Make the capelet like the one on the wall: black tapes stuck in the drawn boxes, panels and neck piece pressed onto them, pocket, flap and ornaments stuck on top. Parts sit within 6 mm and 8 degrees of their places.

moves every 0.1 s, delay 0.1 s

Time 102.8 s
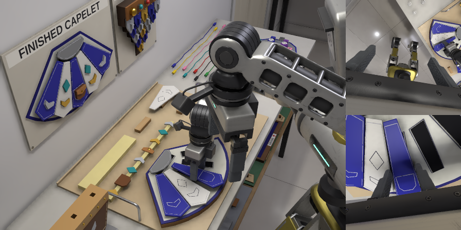C539 R516736463497600493547508588048e547684533 L520630378500600500479500598110e581601349

R499504500e500497501
R500502500500500500500
R500501500500500500517
hold
hold
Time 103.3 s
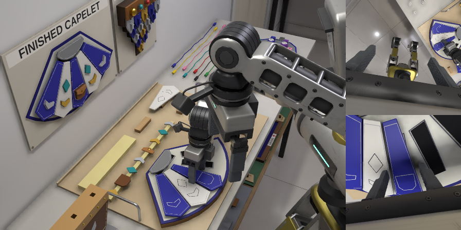C539 R516737463497600492547509588065e547683534 L520630378500600500479500598110e581602349

hold
R500499500501500500500
R500497500504500498500
R500496500507500497500
R499497500506500498500
R500498500503500499460
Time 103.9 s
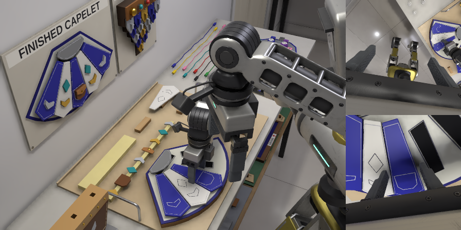C539 R516736463499600499547501588065e543685530 L520630378500600500479500598110e581602349

R501500500501500500460
R500502500500500500460
R500503500
R500503500
R500503500
